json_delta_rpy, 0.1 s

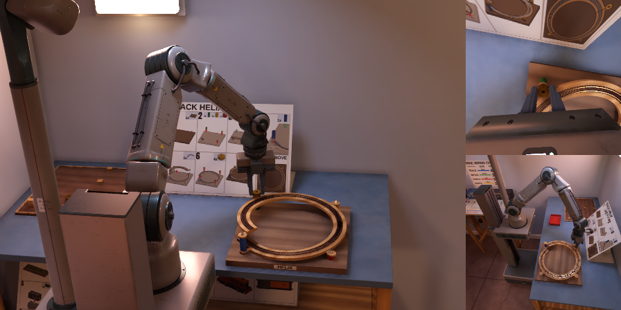R 558 -168 83, 0 0 -100, 26 -97 0, 23. Base. Camera -1141 -486 1039, 88 20 -44, 20 -98 -5

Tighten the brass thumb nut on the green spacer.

{"arm": {"rotation": {"roll": 0.1, "pitch": -0.1, "yaw": -11.0}, "grip": 0.17}}
